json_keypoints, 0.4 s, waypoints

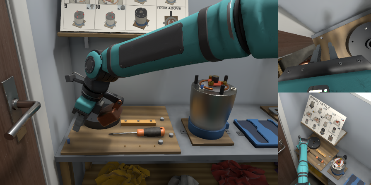R 265 503 85, -4 41 -91, 99 11 0, 24. Base. Camera -226 185 451, 89 22 -41, 25 -97 3
{"arm": {"points": [269.9, 454.1, 194.7, 242.5, 500.9, 85.4, 286.6, 505.9, 85.5]}, "base": [0.0, 0.0, 0.000]}

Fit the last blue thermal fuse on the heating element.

{"arm": {"points": [255.8, 486.9, 168.3, 228.4, 534.8, 59.4, 272.5, 539.5, 59.5]}}
